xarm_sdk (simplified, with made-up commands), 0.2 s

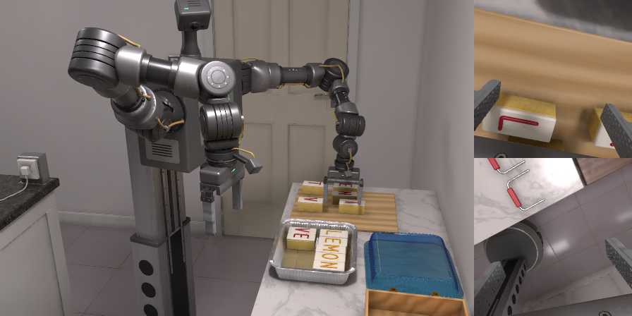R 412 -480 420, 0 0 -100, 0 -100 0, 110. L 429 377 88, -1 0 -100, -98 -21 1, 110. Base. Camera 910 -1368 932, -43 83 -35, 89 45 -3
right.set_servo_cartesian([412.3, -479.9, 419.8, -180.0, 0.0, 0.0])
right.set_gripper_position(850)
left.set_servo_cartesian([429.1, 376.9, 88.3, 179.6, -0.2, -77.6])
left.set_gripper_position(850)
base.move(0.0, 0.0, 0.0)

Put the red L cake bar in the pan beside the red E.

right.set_servo_cartesian([412.2, -480.4, 419.5, -180.0, 0.0, 0.0])
left.set_servo_cartesian([442.9, 421.8, 86.2, 179.9, -0.1, -77.6])
